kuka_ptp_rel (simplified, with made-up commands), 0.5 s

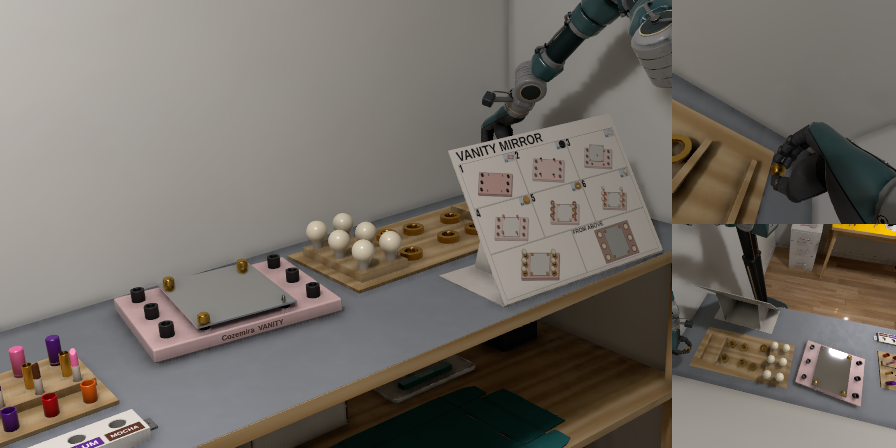R joints 57 123 -116 77 85 -13 57, 21 -792 121, 0 0 -100, 13 -99 0, 14, tips 15 29 125, 24 58 126, 6 58 125, -10 41 59, -22 41 53. Torso joints 749. Base. Camera 1043 985 677, -31 -89 -32, -94 35 -7

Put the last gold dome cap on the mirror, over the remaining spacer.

PTP_REL {A1 0.13, A2 -0.29, A3 -0.06, A4 -0.33, A5 0.36, A6 -0.14, A7 -0.33}
GRIP(0.0)
SET_base({forward 4.2, left -16.3, turn_left 7.12})
